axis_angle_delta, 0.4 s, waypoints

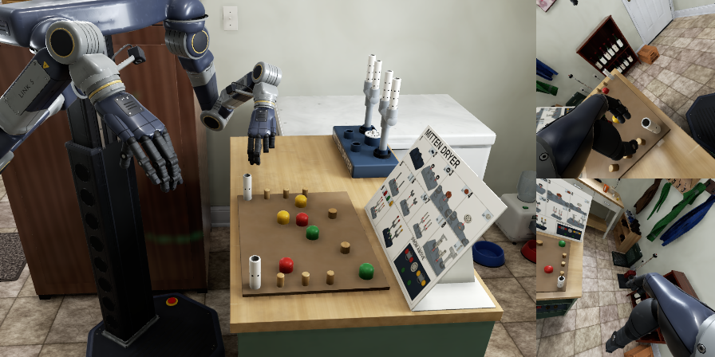R 464 -362 370, 0 0 -100, 100 0 0, 96, tips 15 -12 123, 21 106 124, 4 106 125, -13 107 122, -28 104 102. L 344 170 147, 1 0 -100, -41 91 0, 40, tips 15 -19 125, 24 -74 125, 7 -74 126, -10 -40 66, -22 -39 60. Base. Camera 1016 -884 756, -45 75 -48, 86 52 1

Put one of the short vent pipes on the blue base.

left position: -1.7 -2.4 -1.7; rotation: 0.07 0.01 -1.00 3.1; gripper: 4.0; thumb: 0.0 -0.1 0.0; middle: 0.0 0.1 -0.1; ring: 0.0 0.0 0.0; little: 0.0 0.0 0.0
base: 0.0 0.0 0.0
